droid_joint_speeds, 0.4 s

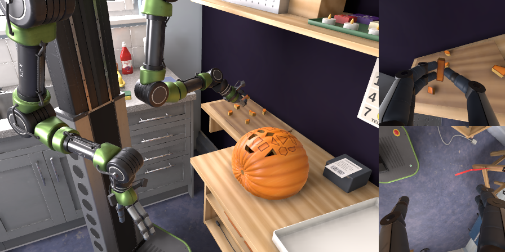R joints -7 -31 117 5 -107 16, 257 -203 67, 31 -6 -95, 94 -14 31, 126, tips 0 -75 146, 12 74 147, -12 74 147. L joints 77 -18 108 38 -60 27, 240 634 156, 21 85 -48, 74 -46 -49, 10, tips 0 11 145, 12 -16 146, -12 -15 146. Torso joints 815. Base. Camera 728 -598 778, -48 71 -52, 84 55 -1

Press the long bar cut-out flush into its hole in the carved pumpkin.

[0.00, 0.00, 0.00, 0.00, 0.00, 0.00, 0.00, 0.000, 0.000, 0.000, 0.000, 0.000, 0.000, 0.000, 0.000, 0.000, 0.00, -0.02, 0.02, -0.04, -0.34, -1.47, 1.00, 0.000, 0.000, 0.000, 0.000, 0.000, 0.000, 0.000, 0.000, 0.000, 0.000, 0.000, 0.000, 0.000]
